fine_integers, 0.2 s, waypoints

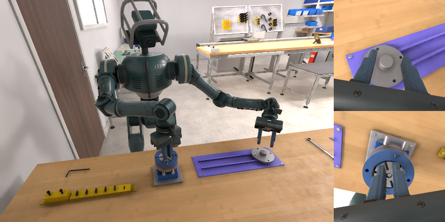R 545 46 129, 0 0 -100, 49 -87 0, 12. L 489 512 76, 68 -47 -56, -58 -82 -1, 42. Base. Camera 1036 -2 604, -87 10 -48, 13 99 -4
54474,4571,12947,30398,7920,45,1190,48935,51215,7625,24337,-7789,12923,4179,0,0,0

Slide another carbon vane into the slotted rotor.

55068,1465,13947,30686,6721,44,1190,48979,51130,7668,24334,-7807,12905,4179,-45,-4,-2
